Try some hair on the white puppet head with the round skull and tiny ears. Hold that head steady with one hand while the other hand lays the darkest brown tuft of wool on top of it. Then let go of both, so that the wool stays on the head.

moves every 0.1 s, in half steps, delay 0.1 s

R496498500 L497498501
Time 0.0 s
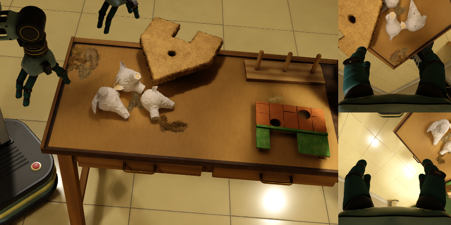C550 R425742471500600500574500567112t519434631i519566631m481566631r481434631e349696472 L471757567500600500426500433112t519566631i519434631m481434631r481566631e435728630

L498498499
L502502494497500497500
R496500500 L509506486495498492500
L519512477490496488500
L531516469485494482500
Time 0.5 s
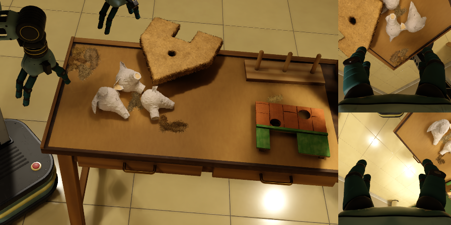C550 R425742471500600500574500567112t519434631i519566631m481566631r481434631e349696472 L471758566501600499426500433112t519566631i519434631m481434631r481566631e435728630

L541518460479494475500
L551520449473492469500
Re503502503 L559520439469494463500e497516501
L566516431465496457500e498520499
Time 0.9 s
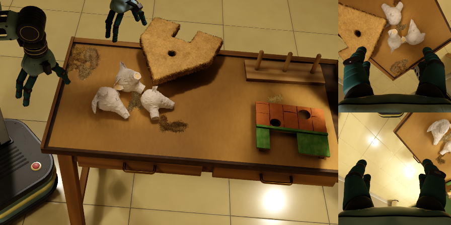C550 R425742471500600500574500567112t519434631i519566631m481566631r481434631e349696472 L477761561511599491428502430112t519566631i519434631m481434631r481566631e435729630

L571508420458500452500e498520499
L568500410453506448500e495522502
L561488401448512444500e494526504
L544476393445520441500e495526502
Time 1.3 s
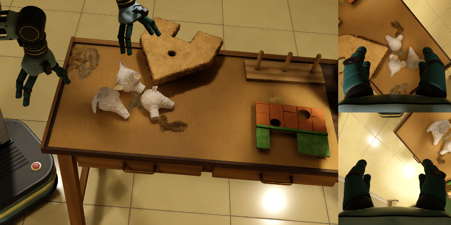C550 R425742471500600500574500567112t519434631i519566631m481566631r481434631e349696472 L492763546538587469430504428112t519566631i519434631m481434631r481566631e436731629

L526462384440530437500e496528500
L504444380439540435500e496530499
L483426380440552426500e498536495
L466402391446562409500e499540491
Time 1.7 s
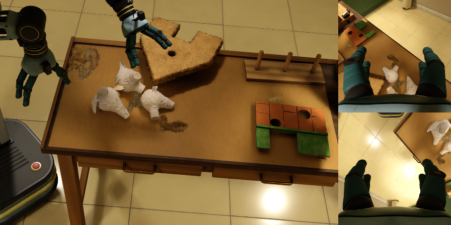C550 R425742471500600500574500567112t519434631i519566631m481566631r481434631e349696472 L499758526556555438423508437112t519566631i519434631m481434631r481566631e435735629

L462384409461566383500
L471374436479558357500
L483380460498544339500
L490398471513528328500
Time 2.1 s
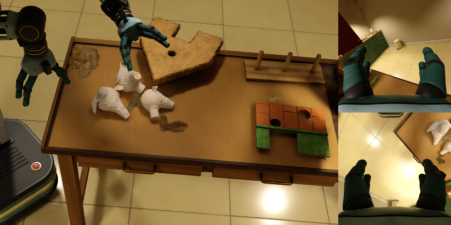C550 R425742471500600500574500567112t519434631i519566631m481566631r481434631e349696472 L495738509546504411421547460112t519566631i519434631m481434631r481566631e436741626

L487422472521520324500e524530453
L478450466527516324500e529524445
L472478460535516327500e531514441
L473506453541516332500e534500438
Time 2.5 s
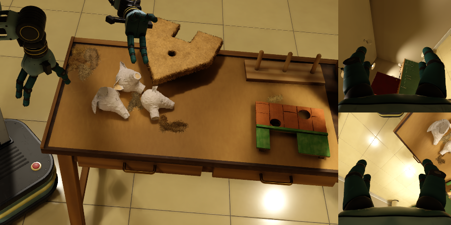C550 R425742471500600500574500567112t519434631i519566631m481566631r481434631e349696472 L493723503520478405496597476112t519566631i519434631m481434631r481566631e440746619

L477532453546520336500e535490436
L479556458554528345500e535480436
L483580466561536359500e532472437
L482600480570544375500e529466438
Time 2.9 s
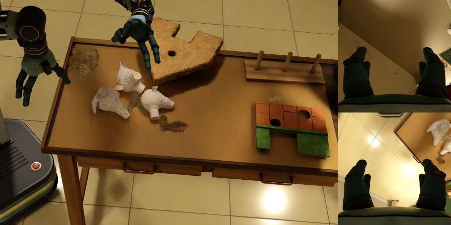C550 R425742471500600500574500567112t519434631i519566631m481566631r481434631e349696472 L488727495493497400580560493112t519566631i519434631m481434631r481566631e446745609

L485614499579552391500e527456440
L491618524588554407500e524452441
L505610551595552422500e519450443
L517590575597546434500e515448448
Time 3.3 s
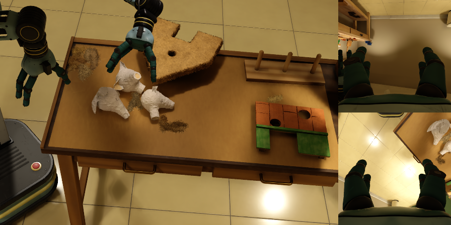C550 R425742471500600500574500567112t519434631i519566631m481566631r481434631e349696472 L485744492481542411598505482112t519566631i519434631m481434631r481566631e450738599

L530562592596538444500e511450453
L540534605590530453500e509448459
Re503502503 L544508606583522461500e506450462
L542488603577514467500e504452465
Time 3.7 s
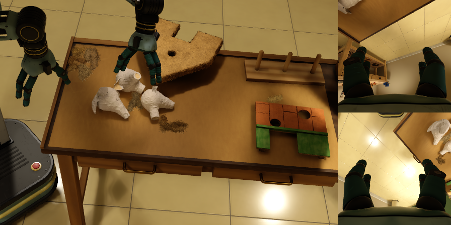C550 R425742471500600500574500567112t519434631i519566631m481566631r481434631e349696472 L490762508490590459585487450112t519566631i519434631m481434631r481566631e452730592

L536474592566508473500e503456469
L530466580555504478500
L522466566545500483500
L514470548532498488500
